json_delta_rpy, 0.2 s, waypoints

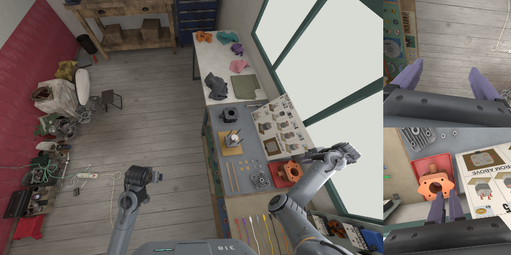R 323 -652 262, 0 0 -100, 100 8 0, 13. L 251 200 288, 0 0 -100, 0 100 0, 94. Base. Head -2 66. Camera 219 -2 1008, 40 -1 -92, -3 -100 0

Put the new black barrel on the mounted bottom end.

{"right": {"position": {"x": 0.0, "y": 0.1, "z": -0.3}, "rotation": {"roll": 0.0, "pitch": 0.1, "yaw": 0.0}}, "left": {"position": {"x": 0.1, "y": 0.3, "z": 0.2}}, "base": {"forward": 29.7, "left": 31.6, "turn_left": -2.6}}
